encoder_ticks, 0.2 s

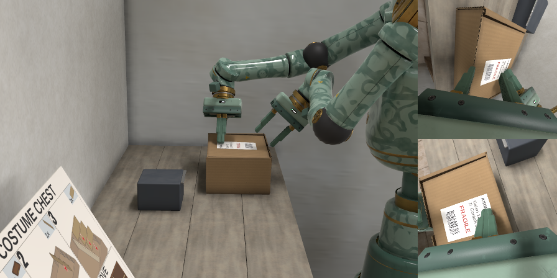R joints 61 9 -56 47 105 -91 -48, 559 -42 901, -8 50 -86, 99 17 0, 0. L joints 37 -3 -73 95 35 -130 40, 424 -45 921, 66 16 -73, 71 19 68, 50. Torso joints 399. Base. Camera 117 1568 1345, 27 -93 -26, -96 -29 0
2745,2153,1408,2585,3240,1017,1503,0,2471,2017,1212,3126,2442,566,2508,50,399,0,0,2048

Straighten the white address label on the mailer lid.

2738,2176,1401,2649,3242,1007,1549,0,2416,2072,1228,3245,2457,481,2530,50,398,0,0,2048
